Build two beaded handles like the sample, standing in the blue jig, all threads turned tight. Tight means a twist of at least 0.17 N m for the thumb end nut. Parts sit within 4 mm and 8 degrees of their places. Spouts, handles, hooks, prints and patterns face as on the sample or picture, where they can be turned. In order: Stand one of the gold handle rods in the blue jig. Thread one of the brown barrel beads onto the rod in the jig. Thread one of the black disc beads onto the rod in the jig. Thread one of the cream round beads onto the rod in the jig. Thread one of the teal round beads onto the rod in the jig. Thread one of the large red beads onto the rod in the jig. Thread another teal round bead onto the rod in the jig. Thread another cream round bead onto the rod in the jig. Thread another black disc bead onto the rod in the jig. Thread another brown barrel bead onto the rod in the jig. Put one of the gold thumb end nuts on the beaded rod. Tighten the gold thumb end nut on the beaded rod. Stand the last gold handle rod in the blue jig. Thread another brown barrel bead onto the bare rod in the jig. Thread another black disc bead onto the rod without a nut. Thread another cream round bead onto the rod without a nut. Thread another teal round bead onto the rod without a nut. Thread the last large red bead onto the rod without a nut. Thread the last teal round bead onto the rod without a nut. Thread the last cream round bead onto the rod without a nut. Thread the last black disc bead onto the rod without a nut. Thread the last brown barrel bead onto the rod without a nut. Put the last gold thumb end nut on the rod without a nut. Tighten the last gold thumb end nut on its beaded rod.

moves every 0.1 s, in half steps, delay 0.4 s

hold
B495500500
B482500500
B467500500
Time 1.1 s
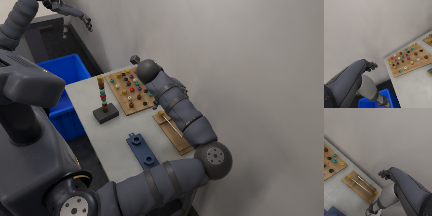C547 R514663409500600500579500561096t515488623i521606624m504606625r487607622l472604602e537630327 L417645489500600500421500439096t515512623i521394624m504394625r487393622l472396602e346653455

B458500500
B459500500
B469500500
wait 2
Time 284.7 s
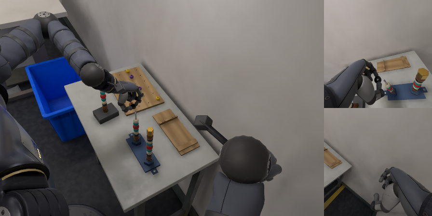C547 R552627316500600500579500561021t516522606i517573607m506544574r490540566l478539559e506607230 L482670404519597483433500426008t518470606i518438608m506455565r490458558l478459552e402618454

L506500495
L511502488e519494494
L512502487
L511502488
L506506492
L501508498
L500510500
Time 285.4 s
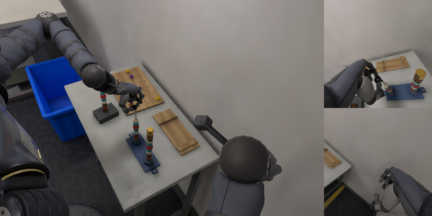C547 R552627316500600500579500561021t516522606i517573607m506544574r490540566l478539559e506607230 L484670402519597483433500426008t518470606i518438608m506455565r490458558l478459552e405617453

L500514500
L500522500
L500532500
L500540500
L497544500
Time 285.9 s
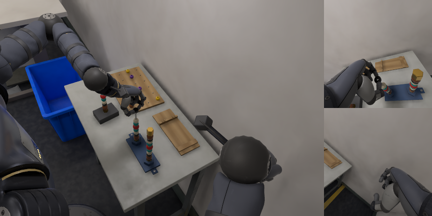C547 R552627316500600500579500561021t516522606i517573607m506544574r490540566l478539559e506607230 L485672401519597483433500426008t518470606i518438608m506455565r490458558l478459552e406618452

L500534500
L500520500
L500508500e504496498
Le504492498
hold
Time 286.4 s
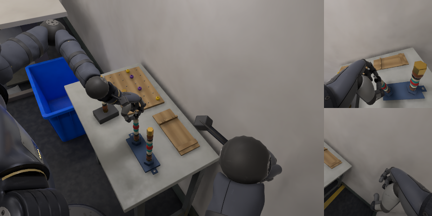C547 R552627316500600500579500561021t516522606i517573607m506544574r490540566l478539559e506607230 L485682401519597483433500426008t518470606i518438608m506455565r490458558l478459552e407625452

hold
Lt500499500r500499500
Lt500500503i499500505
L498500499t500511513i497486515m500501503r500500501
Lt497527517i496467516m500500506r500500503l501501502
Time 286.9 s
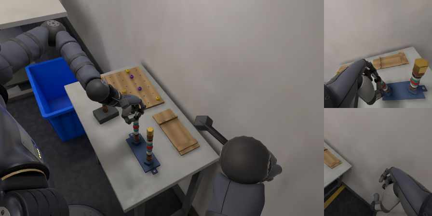C547 R552627316500600500579500561021t516522606i517573607m506544574r490540566l478539559e506607230 L485683401519597483433500426008t518470606i518438608m506455565r490458558l478459552e407625452

Lt497538512i499461508m500501508r500500504l501501504
Lt499527504m500500506r500501503l501502506
Lt500514499m500500504r500500502
Lt500506499r500500502l500501503
Lt499504499i500499500r500500502l500500502
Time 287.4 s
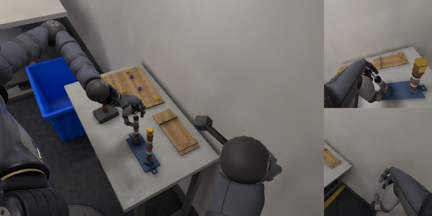C547 R552627316500600500579500561021t516522606i517573607m506544574r490540566l478539559e506607230 L485683401519597483433500426039t517489623i514413625m506456569r490458560l479459553e407625452

Lr500500502
hold
Lr500501501
Lr500501501
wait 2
Lr500500501
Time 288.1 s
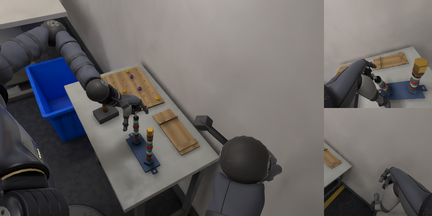C547 R552627316500600500579500561021t516522606i517573607m506544574r490540566l478539559e506607230 L485683401519597483433500426072t515512623i515395624m506456574r490460566l479461560e407625452

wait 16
L497486505t500493502i500513502
L491474513500502500500t500488502i500517502
L487466535500510500500t500489501i500515501
L488470558497518500500t500489500i500511500
L495498575496526502500t500491499i500511499
L504530584494532501500t500490500i500511500
L509546587493534503500t500489500i500511500
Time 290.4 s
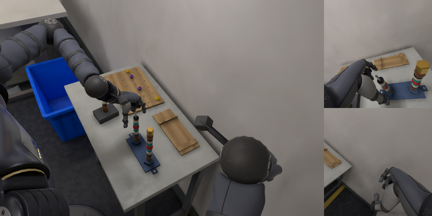C547 R552627316500600500579500561021t516522606i517573607m506544574r490540566l478539559e506607230 L483679404519597482431500428053t515502625i515411626m506456574r490460566l479461560e402622454

L510548586493534503500t500489500i500505500
L505544575494536501500t500490500i500504500e473494503
L498540568496536499500t499500500i500501500
L494536560497534498500t500499499i500507499m500500499r500500499l500500499
L489536553496534495500t500498500i500502500m500501500r500501500l500501500
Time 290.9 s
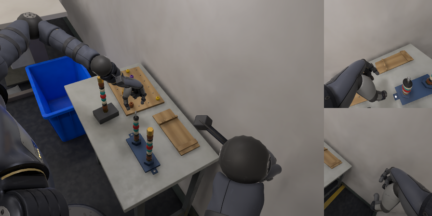C547 R552627316500600500579500561021t516522606i517573607m506544574r490540566l478539559e506607230 L484684423511596474415495447032t515488625i515426626m506456574r490460566l479461560e386621457

L485534546496536495500t500495500l500501500
L483532542495536497500t500499500i499500500m500500501l501500500
L482530539495536497500t500495499i500505499m500499499r500499498l500499499
L482528536496536495500t500498500i500499500m500499500r500499500l500499500
L481528533496534495500
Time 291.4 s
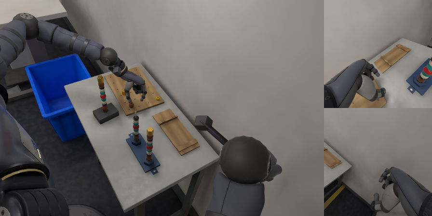C547 R552627316500600500579500561021t516522606i517573607m506544574r490540566l478539559e506607230 L482695441502594467402496481022t515480624i515430625m506457574r490460566l479462560e381624457

L482530532496532495500m500500501r500500501
L488532521498524496500
L493528510498512499500
L497518505500504500500
hold
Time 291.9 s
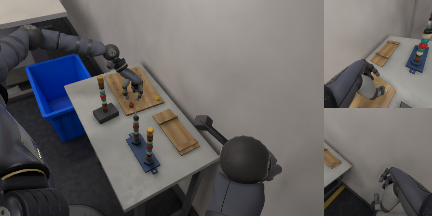C547 R552627316500600500579500561021t516522606i517573607m506544574r490540566l478539559e506607230 L477702450495593463400499509020t515478624i515429625m506456574r490460566l479461559e382633456

hold
hold
L500512500
L498524499
L498532499e510510497
L500532500
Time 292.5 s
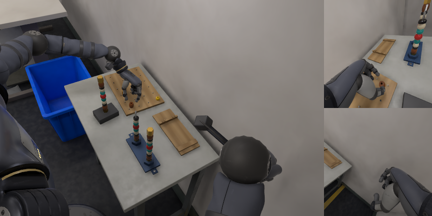C547 R552627316500600500579500561021t516522606i517573607m506544574r490540566l478539559e506607230 L476707452494593463402500517020t515478624i515429625m506456574r490460566l479461560e384638455

L500526500
L501518498
L500508500
hold
hold
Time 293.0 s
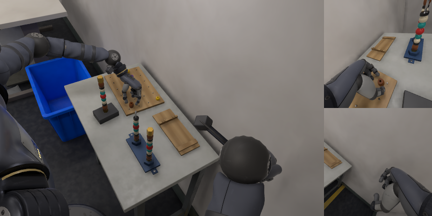C547 R552627316500600500579500561021t516522606i517573607m506544574r490540566l478539559e506607230 L476714452494593463402500517020t515478624i515429625m506456574r490460566l479461560e386641454

Lt500494500i500504500
hold
Lt500495500i500505500
Lt500495500i500505500
Lt500496500i500505500
Lt500496500i500505500
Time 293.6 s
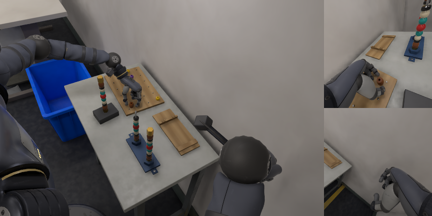C547 R552627316500600500579500561021t516522606i517573607m506544574r490540566l478539559e506607230 L476715452494593463402500517017t515475624i515431625m506456574r490460566l479461560e387642453

Lt500497499i500504499m500500499
Lt501493497i501508497m500500497r500500497l500500498
L500494500t500491497l501500497
L500478500t500490498i501509498m500500497r500500497
L500454500i501508498m500500497r500500497l501499498
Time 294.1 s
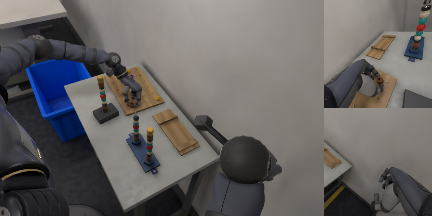C547 R552627316500600500579500561021t516522606i517573607m506544574r490540566l478539559e506607230 L476715452494593463402500517010t515471625i515435626m506456574r490460566l479461560e387642453

L500426500m500500497r500500497l501500498
L501408496i501509498m500500497r500500497l500500498e481450513
L500400490
L500402476499498502500m500500497r500499497l500500498
L501408457496496502500
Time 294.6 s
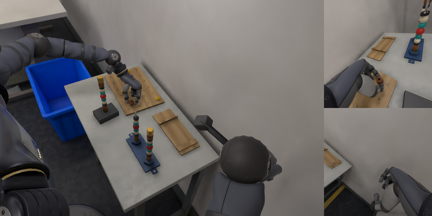C547 R552627316500600500579500561021t516522606i517573607m506544574r490540566l478539559e506607230 L476709452494593463402500517009t515470625i515436625m507456570r490460562l479460556e384637455

L504418439496496502500m500500497r500499498l500499498
L505430427496494502500e488464504
L508442417494492501500m500499498r499499498l500499498e493466503
L509452411496490502500e496468502
L515458407499488502500e509468501
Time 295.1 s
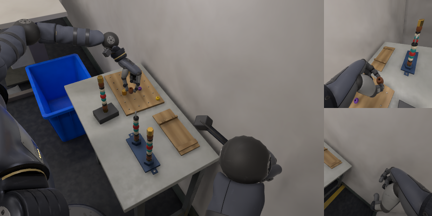C547 R552627316500600500579500561021t516522606i517573607m506544574r490540566l478539559e506607230 L476683445494592462401500515009t515470625i515436626m507456566r490459558l479460553e378625457

L520462403500488500500e520466500
L524470404501486498500
L526476408504486498500
L523482423504488498500
L516490447501490498500
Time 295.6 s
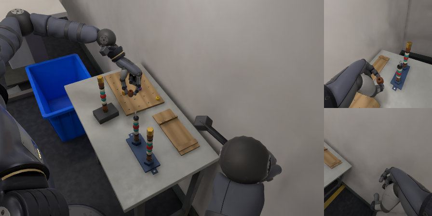C547 R552627316500600500579500561021t516522606i517573607m506544574r490540566l478539559e506607230 L478670425496591460400499508010t515470625i515436626m507455563r490458556l478459551e378618458

L508494471
L504498488500496500500
hold
L500500500
hold
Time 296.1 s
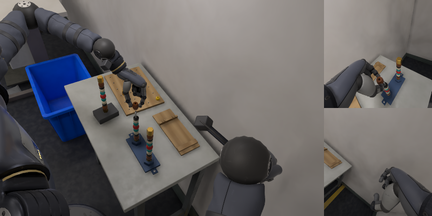C547 R552627316500600500579500561021t516522606i517573607m506544574r490540566l478539559e506608230 L484664403501593462400500497010t515470625i515436626m507455563r490458556l478459551e388610457

hold
L497504500
L494510501498500499500
L497516500
L500522500
L500532500
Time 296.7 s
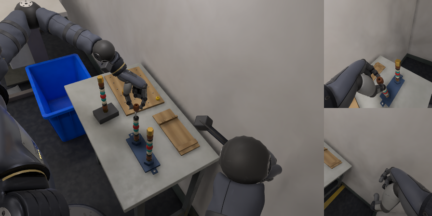C547 R552627316500600500579500561021t516522606i517573607m506544574r490540566l478539559e506608230 L485664401502593462400500495010t515470625i515436626m507455563r490458556l478459551e389610457

L500540500e504512501
L498536499
L500524500
hold
L500502500
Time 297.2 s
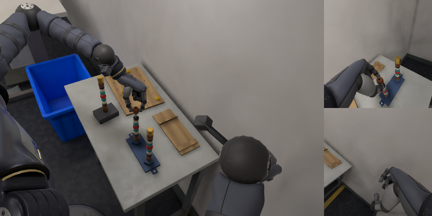C547 R552627316500600500579500561021t516522606i517573607m506544574r490540566l478539559e506608230 L485669401503592462400501495009t515470625i515436626m507455563r490458556l478459551e389613457

hold
hold
Lt500495499i501505499r500499500
L499500502501502498500t501500500i500501500r500500499
Lt500502500i500499500r500501500
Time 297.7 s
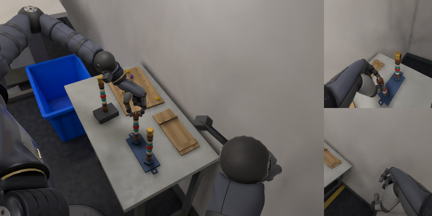C547 R552627316500600500579500561021t516522606i517573607m506544574r490540566l478539559e506607230 L484674401502592462400501495010t515470625i515436626m507455563r490458556l478459551e389615457

L499498502500500500500t500503500i500497500r500501500
L499490512t500503500i500496500
L497480528t500505500i500495500m500500502r500500502l500501501
L492482556504502501500m500501506r500499504l500501503
L485492580507506500500m500500506r500501505l501502504
L477512591511508498500m500500506r500501503l501501505
